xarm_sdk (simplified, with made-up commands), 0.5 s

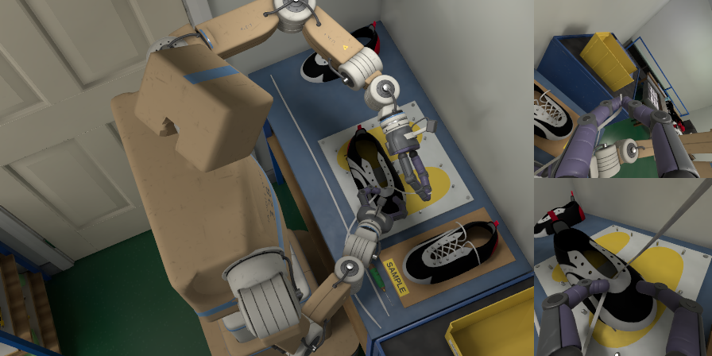R 412 1 53, 64 62 -46, 65 -75 -12, 34, tips 0 -26 130, 0 25 131. L 414 -140 353, -3 -95 -30, -59 -23 77, 0, tips 0 4 146, 0 -6 148. Base. Camera 51 -580 1660, 5 43 -90, 92 -37 -12
right.set_servo_cartesian([411.5, 1.0, 53.4, -165.5, -61.9, 27.8])
right.set_gripper_position(231)
right.move_thumb(0.0, -25.8, 130.0)
right.move_index(0.0, 25.0, 130.9)
left.set_servo_cartesian([413.8, -140.0, 353.1, 111.5, -34.0, -14.0])
left.set_gripper_position(0)
left.move_thumb(0.0, 4.5, 146.5)
left.move_index(0.0, -6.2, 148.0)
base.move(0.0, 0.0, 0.0)

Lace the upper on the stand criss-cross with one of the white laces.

right.set_servo_cartesian([411.4, 0.6, 51.3, -165.8, -61.7, 28.1])
right.set_gripper_position(229)
right.move_thumb(0.0, -25.1, 130.8)
right.move_index(0.0, 25.1, 130.8)
left.set_servo_cartesian([413.9, -144.7, 361.0, 111.6, -34.0, -14.0])
left.set_gripper_position(4)
left.move_thumb(0.0, -10.6, 139.2)
left.move_index(0.0, 17.3, 134.9)
base.move(0.1, 0.0, 0.0)
